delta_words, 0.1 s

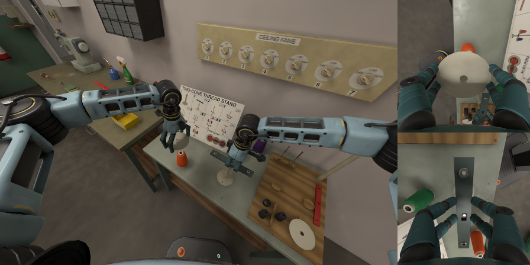R 156 518 293, -1 100 -1, -57 -1 -82, 22, tips 19 -19 130, 19 20 130, -19 19 131, -19 -19 130. L -92 439 362, 0 100 0, 57 0 82, 86, tips 19 51 132, 19 -51 132, -19 -52 132, -19 51 132. Base. Camera 676, 0 74 68, 100 0 0

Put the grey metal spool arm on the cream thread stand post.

R down 6 tipaway 0 close 15t500512496i500482493m500481492r500518492 L right 0 close 15t499486501i501521500m501525500r501477500
